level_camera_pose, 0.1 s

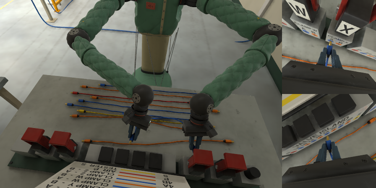R -30 657 247, -20 87 -45, -92 0 40, 17. L 240 671 206, 1 86 -52, -100 0 -2, 17. Base. Camera 764, 1 81 59, 100 -1 0
R492664312480587455408500540017 L560668302501586448400500498017 B500500500

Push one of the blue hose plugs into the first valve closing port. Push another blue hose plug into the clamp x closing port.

R505666309486586452404500528000 L561669301497586448400500505001
